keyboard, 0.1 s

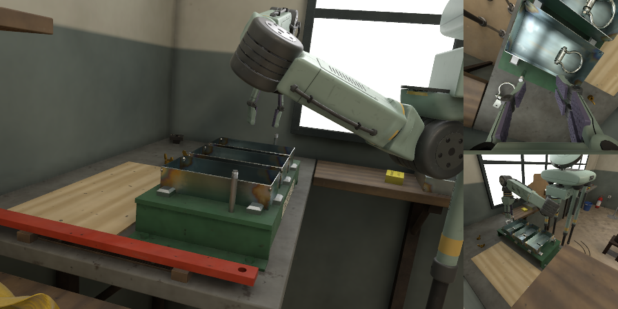R 96 118 961, -8 100 -2, -98 -8 -20, 55. Base. Camera 289, 2 23 97, 100 -9 0

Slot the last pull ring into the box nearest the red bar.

> d16 r1 w24 e8
